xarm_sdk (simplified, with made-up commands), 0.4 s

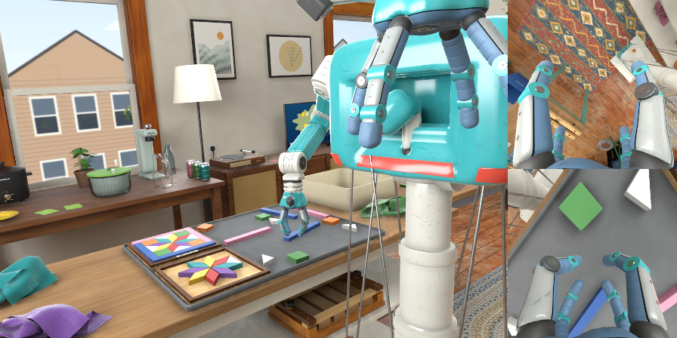R 29 -402 60, 11 8 -99, -6 -99 -8, 42, tips 0 -28 123, 28 0 123, 0 28 123, -28 0 123. L 497 292 448, 0 1 -100, -1 -100 -1, 126, tips 0 73 123, 73 0 123, 0 -73 123, -73 0 123. Base. Camera 804 466 479, -58 -79 -18, -80 60 -7
right.set_servo_cartesian([28.9, -402.4, 59.9, -175.2, -5.8, -4.1])
right.set_gripper_position(281)
right.move_thumb(0.0, -27.6, 123.3)
right.move_index(27.7, 0.0, 123.2)
right.move_middle(0.0, 27.5, 123.0)
right.move_ring(-27.7, 0.0, 122.9)
left.set_servo_cartesian([496.8, 292.2, 447.6, -179.5, -0.3, -0.6])
left.set_gripper_position(850)
left.move_thumb(0.0, 72.7, 123.1)
left.move_index(72.8, 0.0, 123.1)
left.move_middle(0.0, -72.8, 123.1)
left.move_ring(-72.8, 0.0, 123.1)
base.move(0.0, 0.0, 0.0)

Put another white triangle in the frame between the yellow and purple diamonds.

right.set_servo_cartesian([-15.3, -398.5, 60.1, -176.0, -4.7, 4.9])
right.set_gripper_position(282)
right.move_thumb(0.0, -27.7, 123.3)
right.move_index(27.0, 0.0, 123.2)
right.move_middle(0.0, 27.6, 123.0)
right.move_ring(-27.1, 0.0, 123.1)
left.set_servo_cartesian([497.4, 291.6, 448.1, -179.5, -0.3, -0.6])
base.move(-0.1, 0.0, 0.0)
